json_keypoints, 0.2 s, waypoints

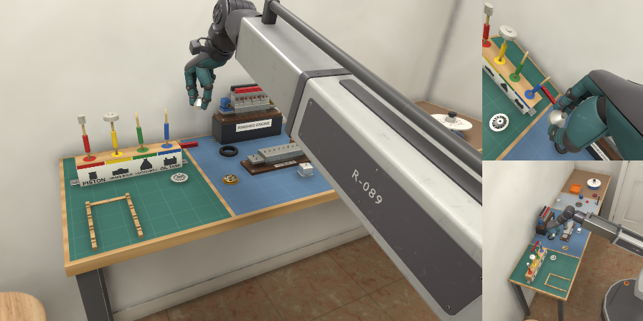R 762 227 201, -2 -1 -100, 86 50 -2, 21, tips 16 26 122, 24 62 123, 6 62 123, -8 29 64, -17 31 56. Base. Camera -29 282 475, 86 -18 -48, -18 -98 4
{"arm": {"points": [763.9, 228.1, 320.8, 744.4, 217.1, 201.1, 779.8, 237.8, 200.5], "thumb": [15.6, 26.2, 121.9], "index": [23.9, 62.1, 122.8], "middle": [6.5, 62.3, 122.6], "ring": [-7.8, 29.0, 64.1], "little": [-17.2, 31.1, 56.3]}, "base": [0.0, 0.0, 0.000]}

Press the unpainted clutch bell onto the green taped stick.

{"arm": {"points": [785.4, 319.1, 324.3, 771.8, 314.4, 204.5, 797.1, 322.6, 204.2], "thumb": [16.4, 39.9, 117.9], "index": [22.8, 55.9, 121.7], "middle": [5.9, 55.3, 119.8], "ring": [-8.1, 28.3, 64.1], "little": [-16.7, 31.1, 56.8]}, "base": [-0.1, -0.9, 0.000]}
